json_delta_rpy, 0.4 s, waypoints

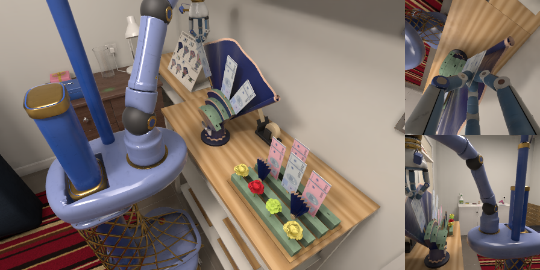R 466 290 422, 1 -6 -100, 100 -1 1, 0, tips 0 -8 146, 6 4 146, -5 4 146. Base. Camera -6 -645 754, 34 68 -65, 89 -46 -2

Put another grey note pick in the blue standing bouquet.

{"arm": {"position": {"x": -7.2, "y": 3.3, "z": -2.2}, "rotation": {"roll": -0.3, "pitch": 0.5, "yaw": 0.0}, "grip": 0.02, "thumb": {"thumb_x": 0.0, "thumb_y": 13.4, "thumb_z": -7.5}, "index": {"index_x": -14.4, "index_y": -8.9, "index_z": -10.1}, "middle": {"middle_x": 15.4, "middle_y": -10.2, "middle_z": -10.6}}, "base": {"forward": 0.0, "left": 0.2, "turn_left": 0.0}}
